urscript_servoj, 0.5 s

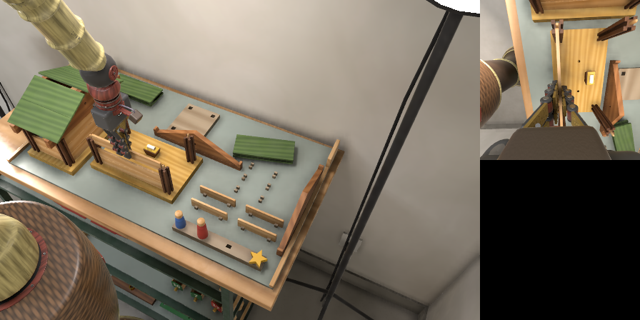R joints -24 8 44 104 -1 23 -82, 432 175 152, 0 0 -100, 96 28 0, 5. Torso joints 378. Base. Camera 95 -572 1025, 47 43 -77, 68 -73 0
servoj([-0.4122, 0.1357, 0.7766, 1.8237, -0.0109, 0.4008, -1.4298])
rq_move(245)
set_torso([0.378])
set_base([0.000, 0.000, 0.0000])

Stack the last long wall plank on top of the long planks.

servoj([-0.4117, 0.1715, 0.8003, 1.8066, -0.0125, 0.3553, -1.4287])
rq_move(255)
